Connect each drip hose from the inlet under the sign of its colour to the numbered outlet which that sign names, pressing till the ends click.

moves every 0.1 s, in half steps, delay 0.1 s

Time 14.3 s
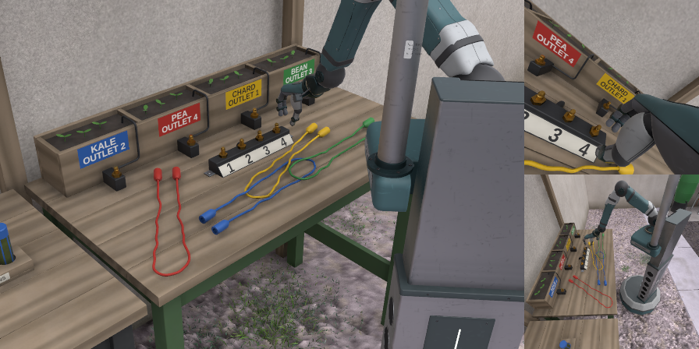C532 R523703664490598514445482582036t514521624i521573625m504572625e570578600

R556526572523472462500
R553530569520472463500
R546528559515476467500
R539524545512480474500
R528518533508486481500
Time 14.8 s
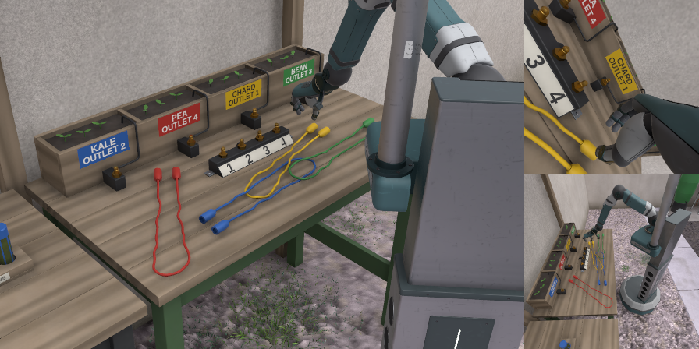C532 R538710683517593533422492562036t514521624i521573625m504572625e574587609

R518512520505490487500
R510506510
hold
R502498502502500500500
hold
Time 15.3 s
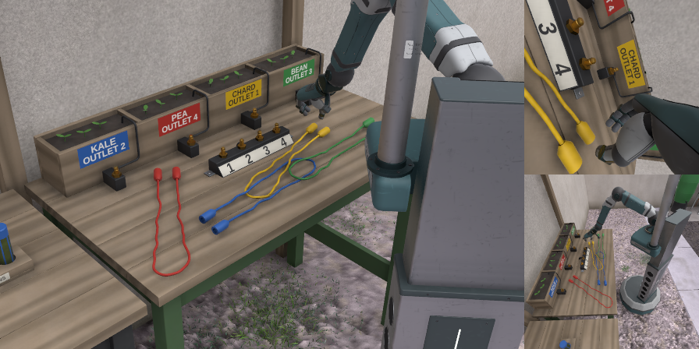C532 R542713688524589538417498556036t515521624i521573625m504572625e576590612

hold
R495510493500498500500
R488520487500496498500
R485530486502494498500
R484534488
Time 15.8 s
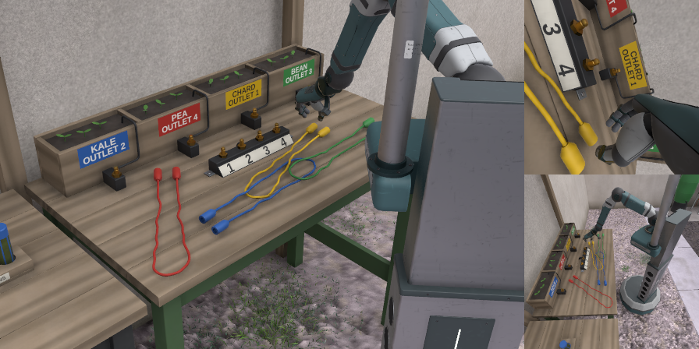C532 R541715687524589540416498555036t515521624i521573625m504572625e575591612

R490534492500498500500
R495528495500498500500
R498520498
R500512498
R505506497
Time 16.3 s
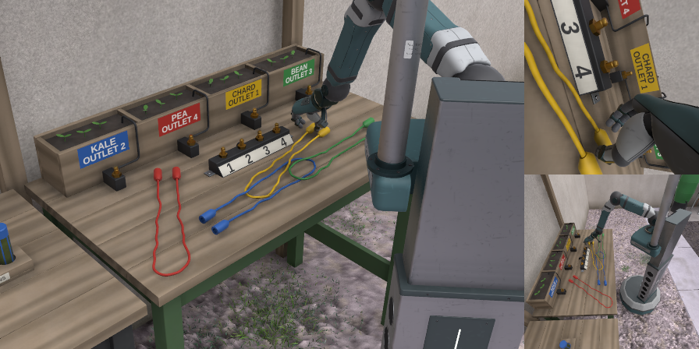C532 R539722685523588541415498552036t515521624i521573625m504572625e572597614

R507502495
R510500494500502500500
R510498494t501500500
R507500497
hold
